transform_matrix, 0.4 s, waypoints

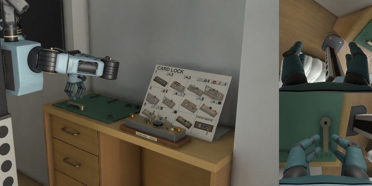R 364 -83 73, 0 0 -100, -99 11 0, 27, tips 19 -22 131, 19 21 131, -19 21 131, -19 -22 131. L 299 302 256, 0 0 -100, 39 -92 0, 112, tips 19 66 131, 19 -66 131, -19 -66 131, -19 66 131. Base. Camera -931 -1423 613, 79 55 -27, 58 -82 0
right matrix: -0.107 -0.994 -0.003 0.364 -0.994 0.107 -0.004 -0.083 0.004 0.003 -1.000 0.073; gripper: 0.027; thumb: 0.019 -0.022 0.131; index: 0.019 0.021 0.131; middle: -0.019 0.021 0.131; ring: -0.019 -0.022 0.131
left matrix: 0.922 0.388 0.002 0.299 0.388 -0.922 0.001 0.302 0.002 0.000 -1.000 0.256; gripper: 0.112; thumb: 0.019 0.066 0.131; index: 0.019 -0.066 0.131; middle: -0.019 -0.066 0.131; ring: -0.019 0.066 0.131
base: 0.000 0.000 0.000

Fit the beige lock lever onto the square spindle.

right matrix: -0.104 -0.995 0.003 0.364 -0.995 0.104 0.002 -0.088 -0.002 -0.002 -1.000 0.030; index: 0.019 0.022 0.131; ring: -0.019 -0.021 0.131
